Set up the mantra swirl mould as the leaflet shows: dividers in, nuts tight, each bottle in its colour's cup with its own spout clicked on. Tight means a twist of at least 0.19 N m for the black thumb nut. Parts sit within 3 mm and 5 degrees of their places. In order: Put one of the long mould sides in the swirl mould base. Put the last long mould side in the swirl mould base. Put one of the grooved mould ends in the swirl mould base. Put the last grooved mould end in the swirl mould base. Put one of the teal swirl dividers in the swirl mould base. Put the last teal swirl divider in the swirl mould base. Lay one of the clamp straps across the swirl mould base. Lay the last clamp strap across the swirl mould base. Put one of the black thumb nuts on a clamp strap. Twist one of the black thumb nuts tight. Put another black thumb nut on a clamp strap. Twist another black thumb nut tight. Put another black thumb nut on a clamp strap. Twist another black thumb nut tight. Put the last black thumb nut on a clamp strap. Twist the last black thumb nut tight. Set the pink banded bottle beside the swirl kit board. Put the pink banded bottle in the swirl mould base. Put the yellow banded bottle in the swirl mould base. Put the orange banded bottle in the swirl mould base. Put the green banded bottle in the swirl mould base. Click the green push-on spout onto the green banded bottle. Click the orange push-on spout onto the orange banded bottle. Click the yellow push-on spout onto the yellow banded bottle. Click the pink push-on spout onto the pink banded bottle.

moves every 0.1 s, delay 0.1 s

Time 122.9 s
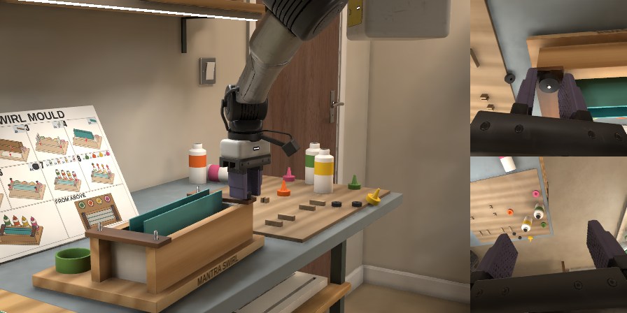C509 R533467745500600500552500585094e611396749 L504566552500600500435500424031e525475486

L500500500500464500500e504505499
L500500500500454500500
L500500500500449500500
L500501500500448500500
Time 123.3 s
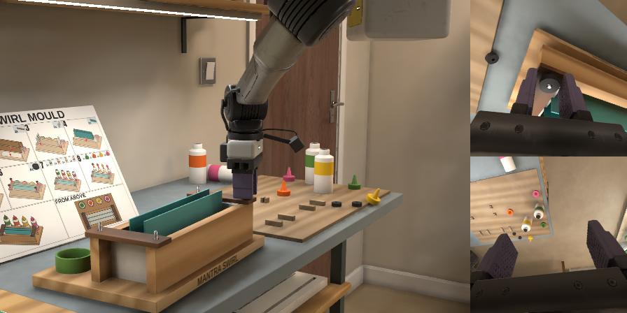C509 R533467745500600500552500585094e611396749 L505566552500600500488500401031e528477485

L500501500500449500500
L500500499500449500500
L500500500500449500500
L500500500500449500500e505506500
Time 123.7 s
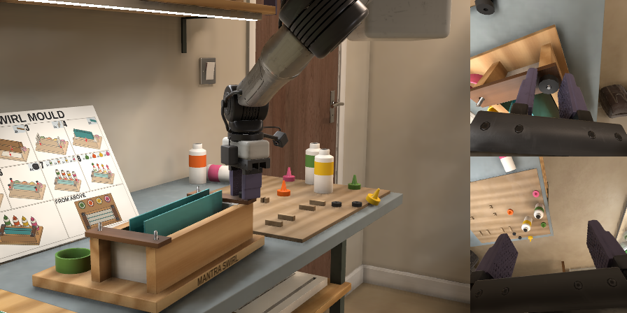C509 R533467745500600500552500585094e611396749 L505566552500600500561500421031e532482484

L500500500500449500500
L500500500500449500500
L501500501500449500500
L500500501500449500500
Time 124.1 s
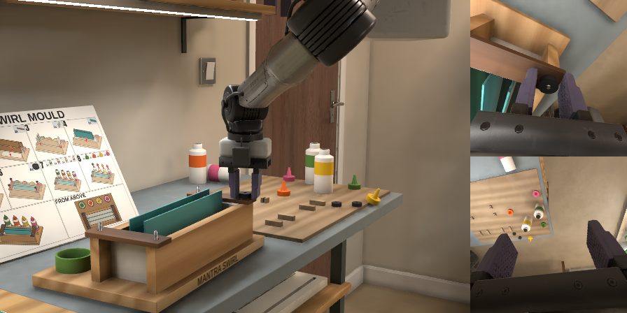C509 R533467745500600500552500585094e611396749 L505566552500600500599500487031e535485484

L499500500500449500500
L500500500500449500500e505506500
L500500500500449500500
L500500500500449500500
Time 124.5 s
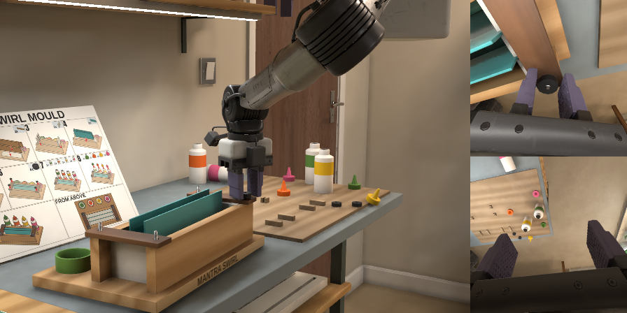C509 R533467745500600500552500585094e611396749 L505566552500600500580500560031e538488484

L500500500500449500500
L500500500500449500500
L500500500500449500500
L500500500500449500500e506507502
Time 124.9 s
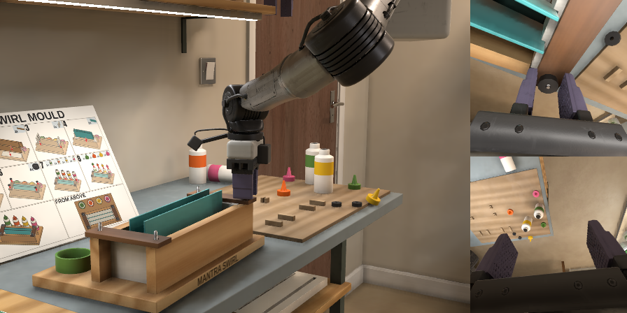C509 R533467745500600500552500585094e611396749 L505566552500600500514500599031e541492484

L500500500500449500500
L500500500500451500500
L501501500500460500500
L500500500500470500483
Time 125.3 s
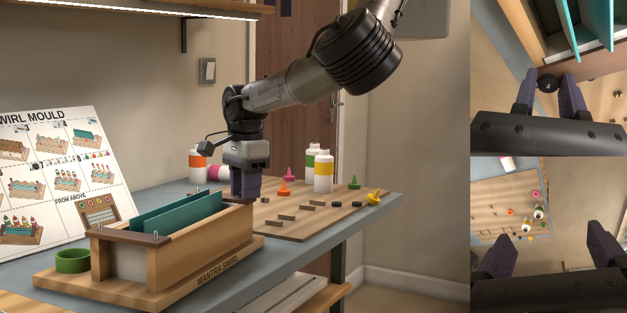C509 R533467745500600500552500585094e611396749 L505566552500600500443500582031e545495485

L499500500500483500500
L500500500500493500500
hold
hold
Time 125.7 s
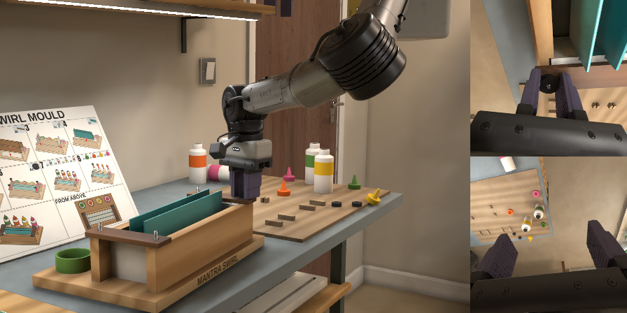C509 R533467745500600500552500585094e611396749 L505566552500600500426500567023e546497485

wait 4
L500499501
hold
hold
L500499501500511500500
L500499501500524500500
L500499501500537500500e492491498
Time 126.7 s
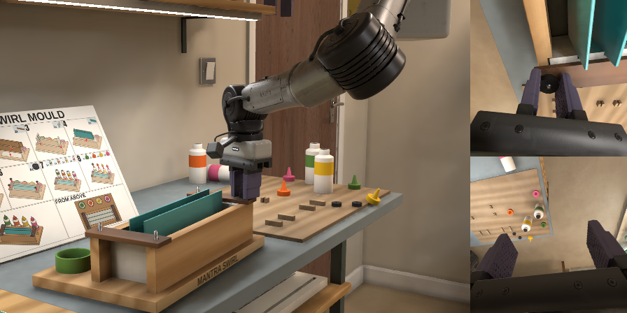C509 R533467745500600500552500585094e611396749 L505566552500600500434500575023e546497485

L500499501500546500500
L500499501500550500500
L500499501500552500500
L500499501500552500500
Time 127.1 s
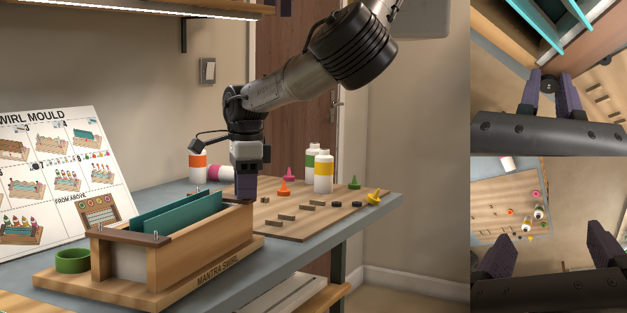C509 R533467745500600500552500585094e611396749 L505566552500600500498500600023e543493484

L500499501500551500500
L500499501500552500500e489490500
L500499502500552500500
L500499502500552500500
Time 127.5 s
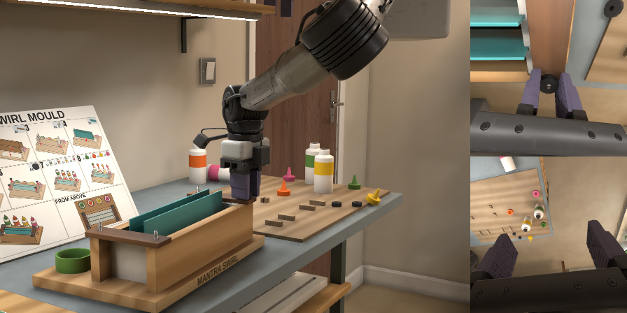C509 R533467745500600500552500585094e611396749 L505566552500600500569500573023e539490484

L500499502500551500500
L500499502500551500500
L500499502500552499500
L501499502500552499500e490490501
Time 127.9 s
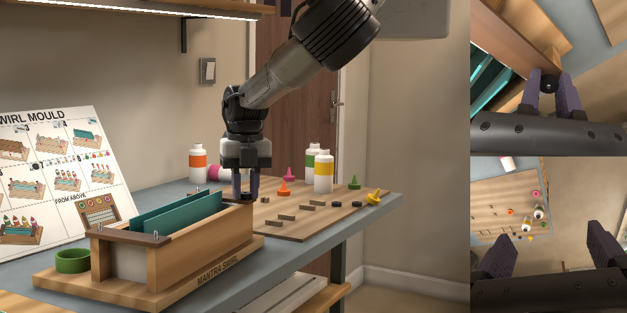C509 R533467745500600500552500585094e611396749 L505566552500600500600500504023e536487484

L501499502500551500500
L501499502500552499500
L501499502500551499500
L501499502501542499500
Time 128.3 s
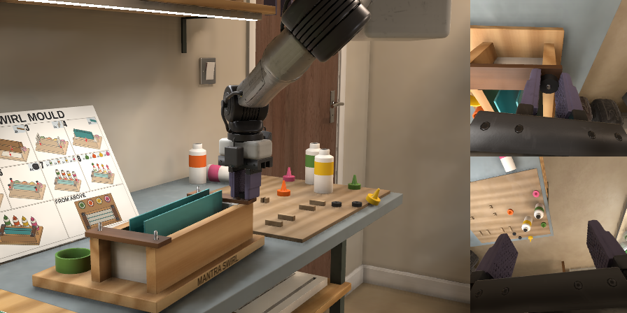C509 R533467745500600500552500585094e611396749 L504566552500600499580500441023e533483485

L501499501501533500500
L500499501500525500500
L499499500500520500500
L499499500500512500500
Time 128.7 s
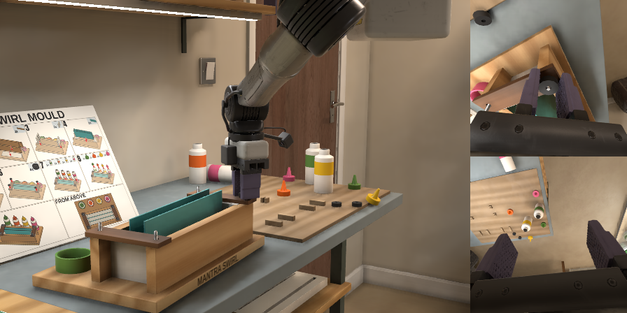C509 R533467745500600500552500585094e611396749 L505566552501600500538499408025e531481485

hold
hold
L499499501500501500512
hold
hold
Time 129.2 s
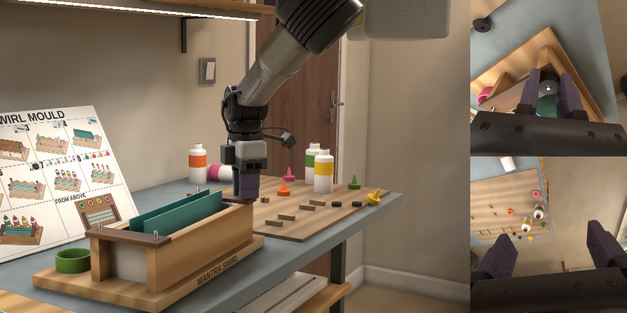C509 R533467745500600500552500585094e611396749 L505566552501600500532499405025e530481485

hold
hold
hold
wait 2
L500495499
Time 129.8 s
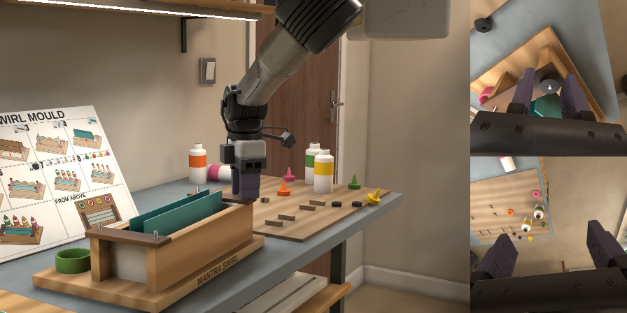C509 R533467745500600500552500585094e611396749 L505566552500600500531500405037e530481485

L500489501500499500503
L499481508500496500500
L498478515500492500500
L499486513500481500500e493499504
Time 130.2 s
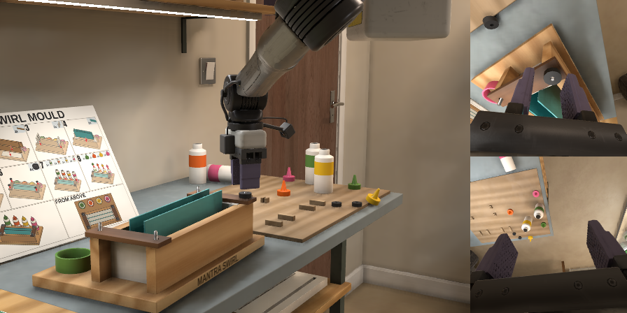C509 R533467745500600500552500585094e611396749 L504560554500600500535500406040e530479484

L500496508501470500500
L500501506501466499500
L499502507500465499500
L499502507500465499500
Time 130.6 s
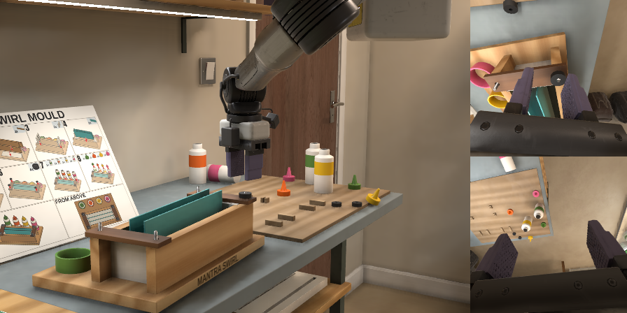C509 R533467745500600500552500585094e611396749 L504558558501600501572500431040e529480486

L500502507500465499500
L500502507500465499500
L499502508501465499500
L499503508501465499500
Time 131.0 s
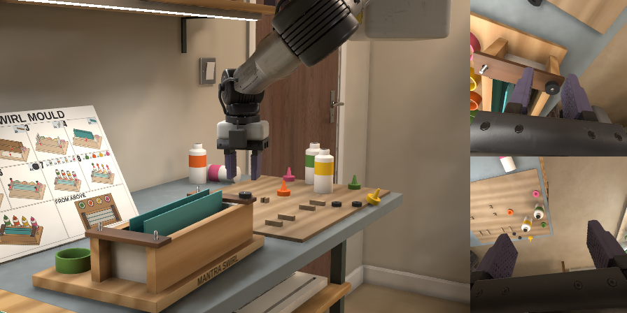C509 R533467745500600500552500585094e611396749 L504558561502600502597499477040e529485488

L499503508500465499500
L499503508500465499500e499509506
L499503508500465499500
L499503509500466498500
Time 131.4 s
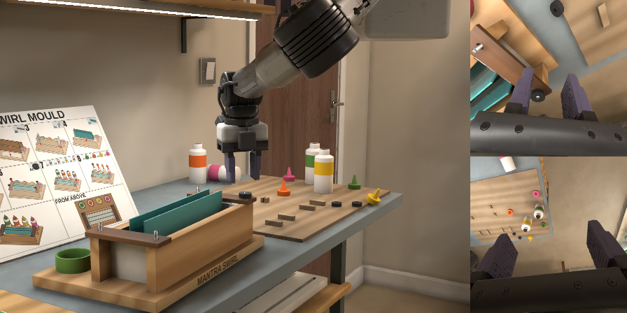C509 R533467745500600500552500585094e611396749 L504560565502600503597497524040e530489490

L500503510500466498500
L499503510499465498500
L499504510499465498500
L499504510500465499500
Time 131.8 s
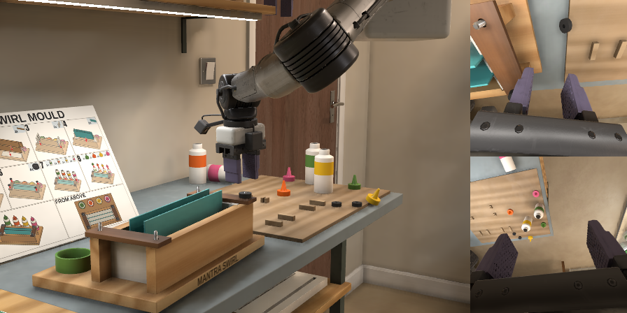C509 R533467745500600500552500585094e611396749 L503561569503600504567495574040e530495493

L500504509500465499500
L499503509500465498500e502511507
L499503509500465498500e501510508
L499503508499466498500
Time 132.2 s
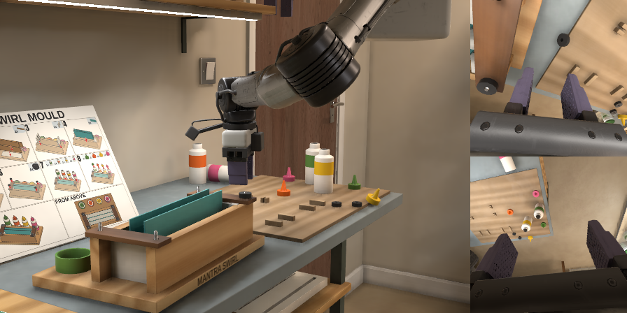C509 R533467745500600500552500585094e611396749 L503563573503600505526494596040e532501496

L500504508499465497500
L499503508500465497500
L499503507499466498500
L500503506499465498500
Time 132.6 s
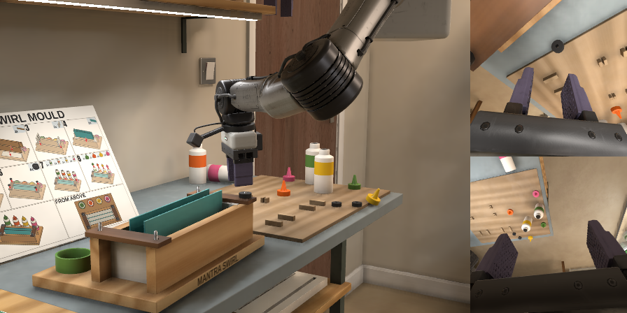C509 R533467745500600500552500585094e611396749 L502564577504600507466495594040e534506500

L500503507499465498500
L499503506499465497500
L499506507499468497500e506511509
L499517510500480499500
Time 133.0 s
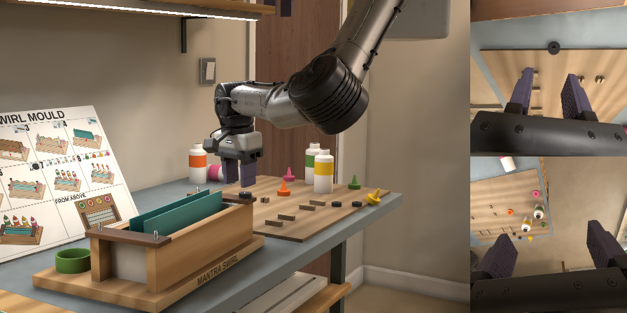C509 R533467745500600500552500585094e611396749 L502566580505600507423499564040e537512503

L499528513500492500500
L501524510
L500512504
L500504500500500500500
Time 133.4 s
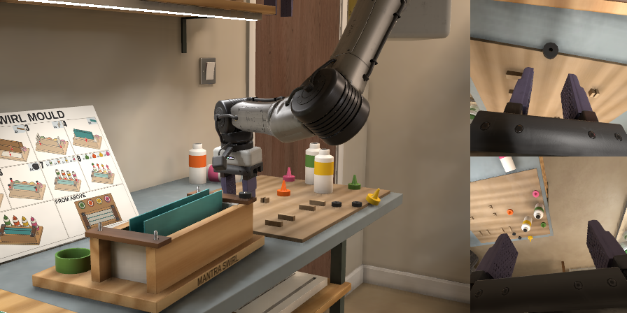C509 R533467745500600500552500585094e611396749 L502574584505600507416500554040e539518509

hold
hold
hold
L497509495500499500500
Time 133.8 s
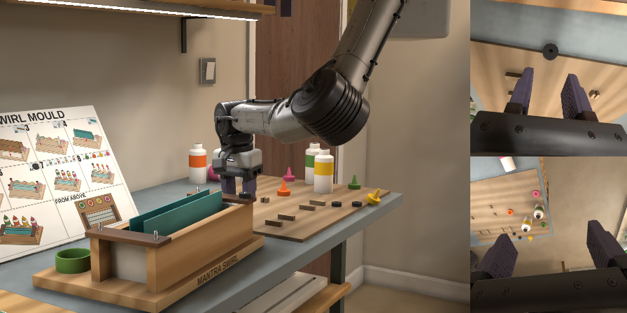C509 R533467745500600500552500585094e611396749 L502575584505600507416500554040e539518509

L495519491500498500500
L494526489500497500500
L494528490501497500500
L496524494
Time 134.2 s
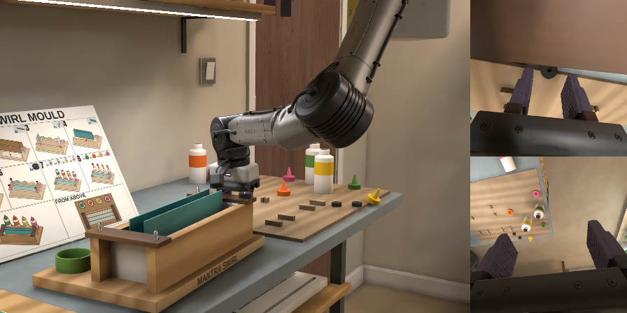C509 R533467745500600500552500585094e611396749 L500583581505600507414500551040e541519510

L500518499
L501510501
Le497499500
hold
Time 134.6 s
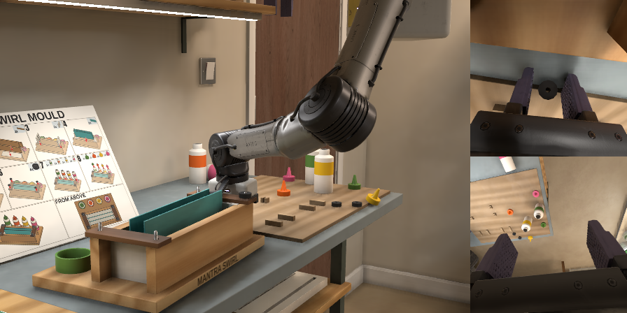C509 R533467745500600500552500585094e611396749 L500591579505600508414500550040e542521511

L499499500500500500475
hold
hold
hold
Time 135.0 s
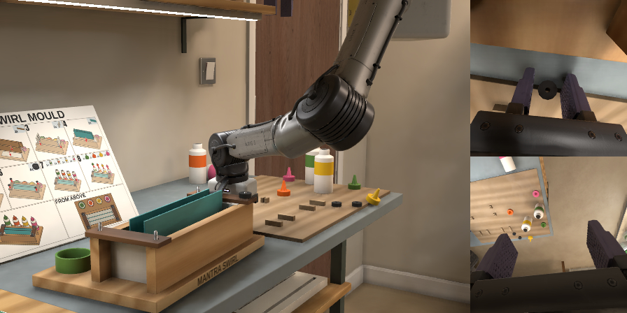C509 R533467745500600500552500585094e611396749 L499591579505600508414500550033e541520511

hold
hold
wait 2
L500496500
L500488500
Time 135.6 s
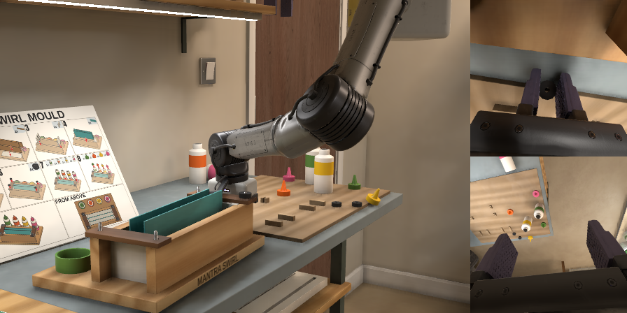C509 R533467745500600500552500585094e611396749 L499591579505600508414500550023e541520511

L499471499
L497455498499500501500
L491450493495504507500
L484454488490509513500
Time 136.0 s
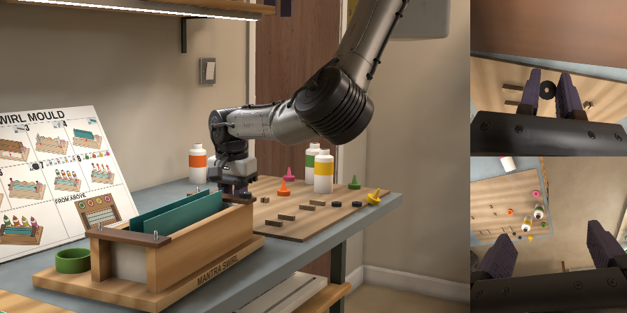C509 R533467745500600500552500585094e611396749 L498576579502600507414498551023e540517507

L480461484485512518500e484482491
L479466483482514521500e483482493
L478467483479515521500
L477467482477515521500
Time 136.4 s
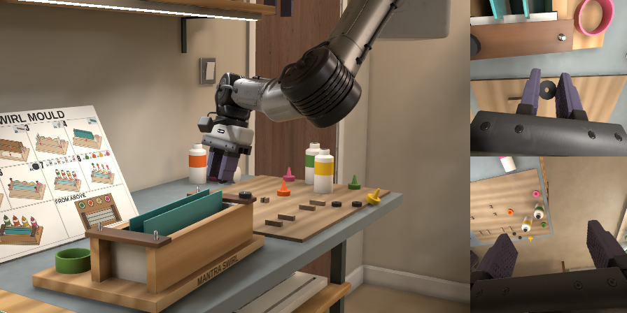C509 R533467745500600500552500585094e611396749 L490559572474595486427490568023e534510503

L478471484476514520500
L481478485477512518500
L484491489483508513500
L488505491491503507500
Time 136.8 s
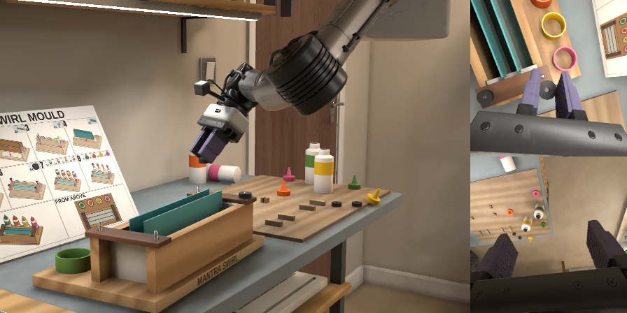C509 R533467745500600500552500585094e611396749 L481548565444575465444498583023e528505503

L493519495496501503500
L498526498e503506503
L501520500e502504502
L500511500e501502501
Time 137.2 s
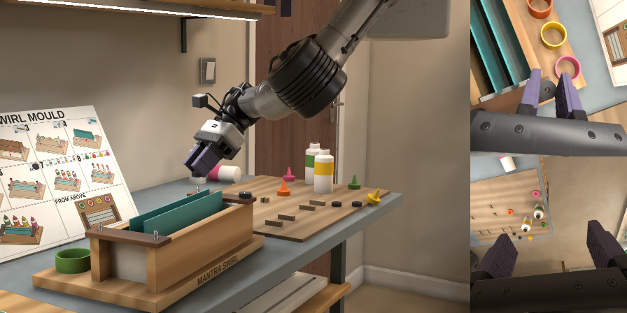C509 R533467745500600500552500585094e611396749 L478556563440570461446500584023e528506504

hold
hold
hold
L501504500499500502500
L501509500499500503500
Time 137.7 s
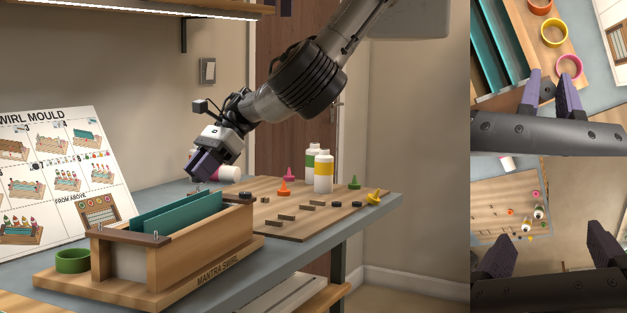C509 R533467745500600500552500585094e611396749 L478558563441571461446500584023e528507504

L501511500499500502500
L500509500
hold
hold
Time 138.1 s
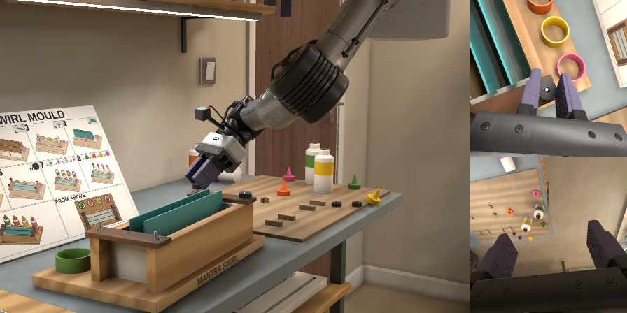C509 R533467745500600500552500585094e611396749 L479562563438568460446500584023e529509506

L500500500
hold
L500500500500500500511
hold
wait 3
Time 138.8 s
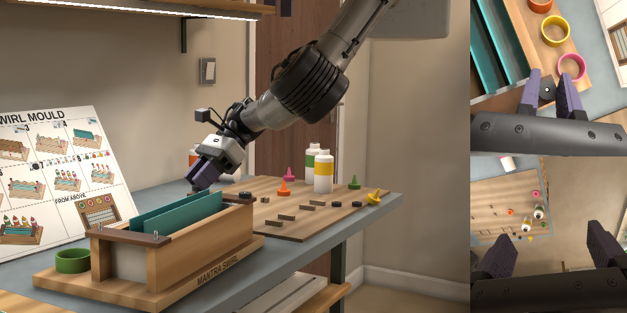C509 R533467745500600500552500585094e611396749 L479562563438568460446500584028e530509506

hold
L500500500501499500500
L500501500507494498500
L501502500513487496500
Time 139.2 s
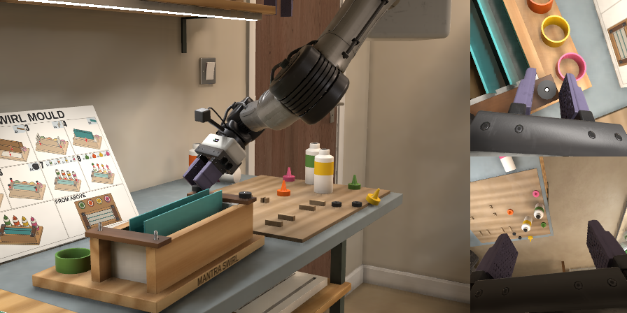C509 R533467745500600500552500585094e611396749 L479562563439568460445499584034e530509506

L501502500517482494500
L502503501520480492500e505501497
L502503501520480490500
L502502501520481488500
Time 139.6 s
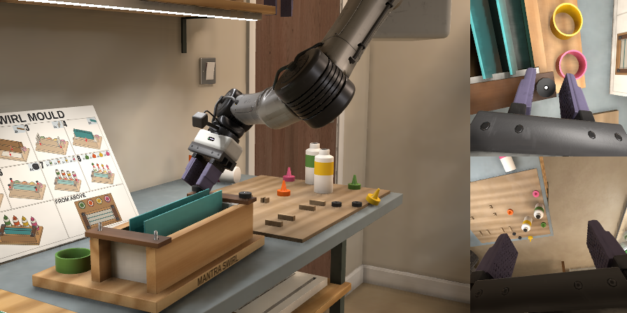C509 R533467745500600500552500585094e611396749 L479563563455582466426487566034e532510505

L503502502520481486500
L503502501519482485500
L503502503519483484500
L503502503517485484500
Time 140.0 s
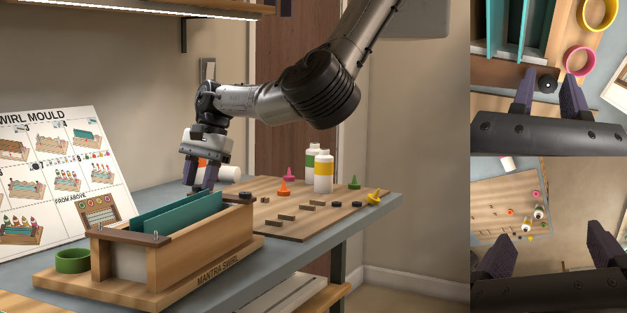C509 R533467745500600500552500585094e611396749 L480564564481597484408488537034e534511504

L501503502512490489500
L499505500505496494480
L500504500502499498500
hold
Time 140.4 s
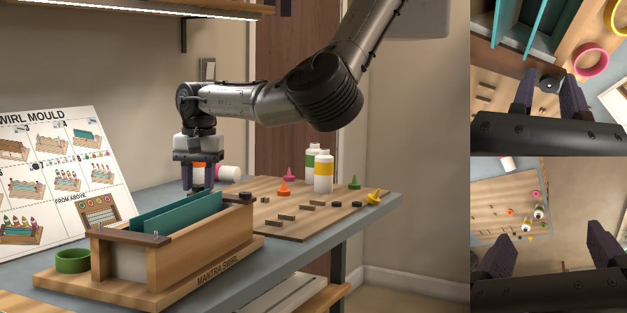C509 R533467745500600500552500585094e611396749 L481565564500600500402500521034e536512504

hold
hold
hold
hold
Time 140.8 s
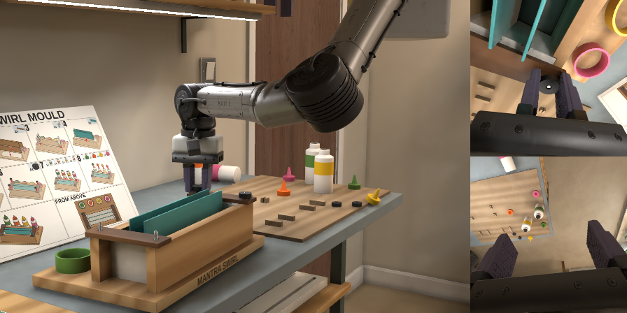C509 R533467745500600500552500585094e611396749 L481566564499600501402499521023e536512504

hold
L501500500499511500500e495494497
L501500500499524500500
L500500500500537500500
L500500500500546500500
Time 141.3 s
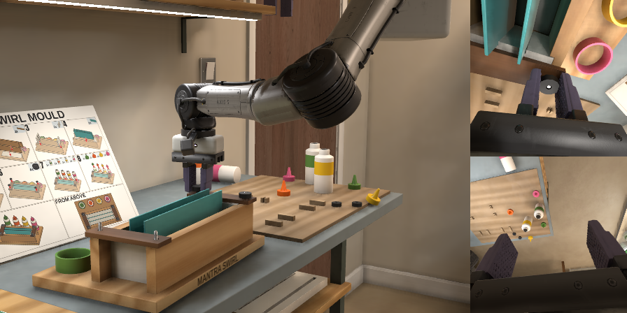C509 R533467745500600500552500585094e611396749 L481566564499600500405499532023e534510503

L500500500500550500500
L500500500500551500500
L500500500500552500500e489486496
L500500500500552500500
